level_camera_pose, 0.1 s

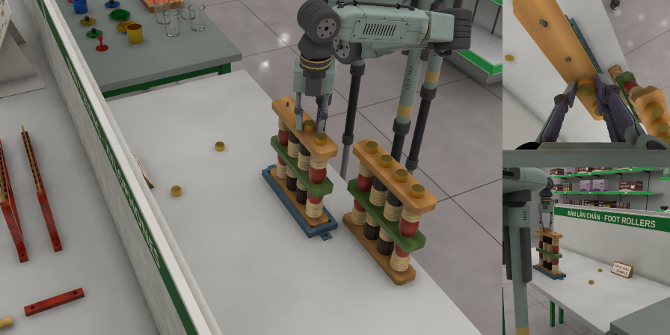R 133 761 1059, 0 100 0, 99 0 -11, 32. Base. Camera 1021, 0 64 77, 100 0 0
R533690515500600500599500489032 B500500500

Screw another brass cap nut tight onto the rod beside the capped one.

R533690515500600500593500537032
